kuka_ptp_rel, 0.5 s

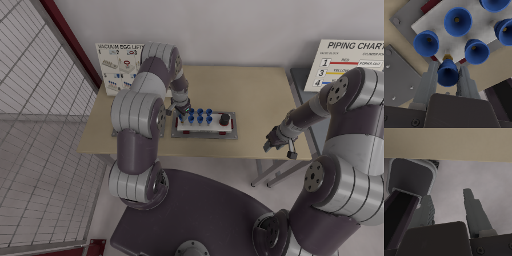R joints 0 34 23 105 0 18 -32, 421 -188 173, 0 0 -100, 53 -85 0, 44. L joints 10 42 36 79 0 24 -36, 464 256 118, -1 0 -100, -44 -90 1, 30. Torso joints 884. Base. Camera 6 24 893, 46 18 -87, 36 -93 0

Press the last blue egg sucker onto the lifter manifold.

L: PTP_REL {A1 0.05, A2 1.54, A3 0.13, A4 -0.99, A5 0.00, A6 -0.66, A7 -0.05}
L: GRIP(25.8)
